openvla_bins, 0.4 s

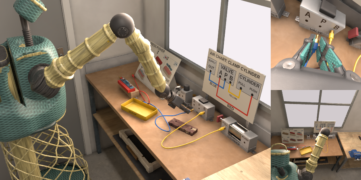R 313 111 1869, 70 47 54, 45 30 -84, 15. Camera 1109, -5 -87 -49

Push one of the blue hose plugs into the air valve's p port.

128 128 128 128 128 128 1
